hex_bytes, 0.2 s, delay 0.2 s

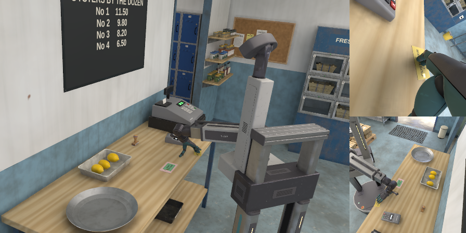R 190 995 1912, 8 97 -23, 74 10 67, 93, tips 14 -36 105, 21 130 99, 4 133 103, -12 132 100, -32 124 76. Camera 1895, 3 35 94, 100 -9 0

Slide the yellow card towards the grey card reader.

7B082A806800800800000800800800800800800800800800800800800800800800
